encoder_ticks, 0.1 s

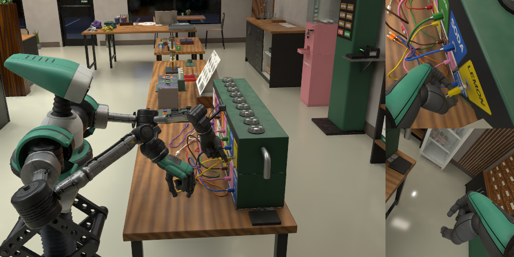R joints 99 83 -69 123 73 -83 48, 475 -329 263, 1 0 -100, 99 -17 1, 14, tips 15 27 124, 15 67 125, 7 43 74, -10 40 66, -21 39 59. L joints 84 14 -61 75 45 -102 155, 650 36 197, 49 -46 -74, 1 -85 53, 5, tips 16 -33 124, 16 -59 125, 6 -46 62, -10 -43 56, -22 -42 51. Torso joints 226. Base. Camera 469 -1383 875, 4 93 -36, 100 -5 -2
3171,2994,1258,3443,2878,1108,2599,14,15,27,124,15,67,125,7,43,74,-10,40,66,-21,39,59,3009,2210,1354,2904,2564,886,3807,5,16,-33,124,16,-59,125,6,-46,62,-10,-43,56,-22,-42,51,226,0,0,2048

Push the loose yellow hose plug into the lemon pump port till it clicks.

3170,2995,1258,3443,2878,1109,2599,14,15,26,124,15,67,125,6,43,73,-10,40,66,-21,39,60,3013,2202,1354,2884,2562,894,3799,0,17,-44,120,18,-45,120,6,-46,62,-11,-43,55,-22,-42,51,226,0,0,2048
